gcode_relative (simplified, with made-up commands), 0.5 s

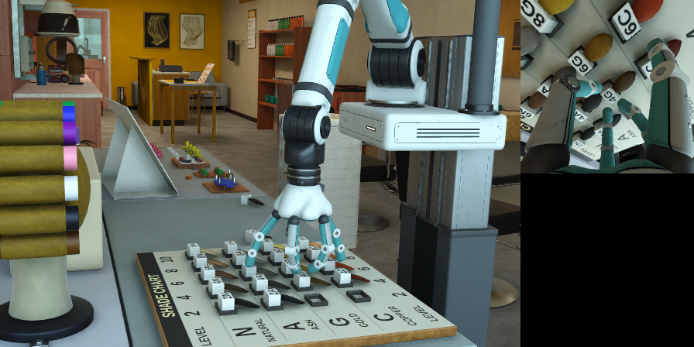R 388 392 62, 0 0 -100, -6 100 0, 36, tips 0 -27 145, 89 -29 145, 15 21 145, -15 21 145, -88 -29 146. Base. Camera 684 1479 433, -19 -96 -18, -98 19 2

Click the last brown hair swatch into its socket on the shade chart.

G91 G1 X8.2 Y-113.6 Z20.1 A0.2 B0.0 C8.4 S45.6
M100 (thumb) 0.0 -4.0 1.4
M100 (index) 22.8 -7.6 -14.5
M100 (middle) 3.0 3.7 1.8
M100 (ring) -4.1 5.0 1.0
M100 (little) -22.2 -6.8 -14.4
